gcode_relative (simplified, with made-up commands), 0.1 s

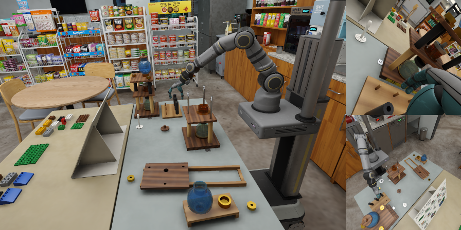R 535 -209 129, 0 0 -100, 90 -44 0, 65, tips 12 0 105, 18 78 106, 4 78 106. Base. Camera 649 969 615, -6 -89 -46, -99 10 -5

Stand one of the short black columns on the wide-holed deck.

G91 G1 X-0.1 Y0.1 Z-9.1 A0.0 B0.0 C0.0 S55.5
M100 (thumb) 0.1 5.0 0.0
M100 (index) 0.0 -5.1 0.0
M100 (middle) 0.0 -5.6 0.0
